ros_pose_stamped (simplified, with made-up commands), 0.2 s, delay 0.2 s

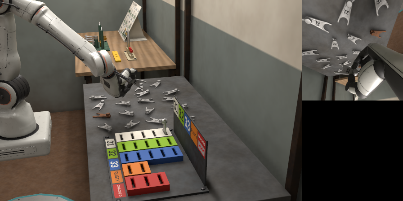R 562 54 152, 72 69 -7, -35 27 -90, 8, tips 25 44 154, 26 83 156, 9 64 89, -14 61 79, -31 59 72. Base. Camera 311 -1409 665, 20 90 -38, 97 -23 -2
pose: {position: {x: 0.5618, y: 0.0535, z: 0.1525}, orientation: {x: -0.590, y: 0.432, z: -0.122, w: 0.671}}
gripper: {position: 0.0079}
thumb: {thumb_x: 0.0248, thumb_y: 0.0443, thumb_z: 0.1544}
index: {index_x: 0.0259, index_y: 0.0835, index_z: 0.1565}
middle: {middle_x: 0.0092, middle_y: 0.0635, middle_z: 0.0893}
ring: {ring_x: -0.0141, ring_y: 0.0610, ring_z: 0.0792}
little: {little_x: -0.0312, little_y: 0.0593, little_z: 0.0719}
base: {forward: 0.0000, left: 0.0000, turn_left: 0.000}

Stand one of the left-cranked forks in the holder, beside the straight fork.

pose: {position: {x: 0.5797, y: -0.0088, z: 0.1742}, orientation: {x: -0.401, y: 0.557, z: -0.101, w: 0.720}}
gripper: {position: 0.0000}
thumb: {thumb_x: 0.0255, thumb_y: 0.0551, thumb_z: 0.1497}
index: {index_x: 0.0273, index_y: 0.0738, index_z: 0.1518}
middle: {middle_x: 0.0092, middle_y: 0.0634, middle_z: 0.0889}
ring: {ring_x: -0.0143, ring_y: 0.0615, ring_z: 0.0788}
little: {little_x: -0.0303, little_y: 0.0587, little_z: 0.0728}
